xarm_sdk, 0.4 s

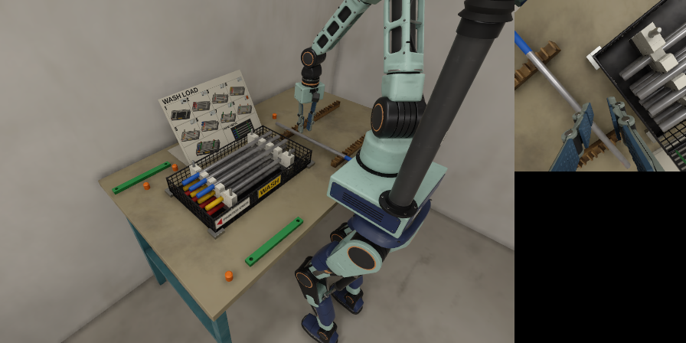R 397 -116 138, 0 0 -100, 38 93 0, 27. Base. Camera -180 715 752, 55 -52 -65, -70 -71 -1
arm.set_servo_cartesian([396.6, -115.5, 137.5, 179.8, -0.2, 157.8])
arm.set_gripper_position(169)
base.move(0.0, 0.0, 0.0)

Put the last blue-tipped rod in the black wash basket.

arm.set_servo_cartesian([387.8, -179.2, 118.5, 180.1, -0.1, 175.5])
base.move(0.0, 0.1, 0.0)
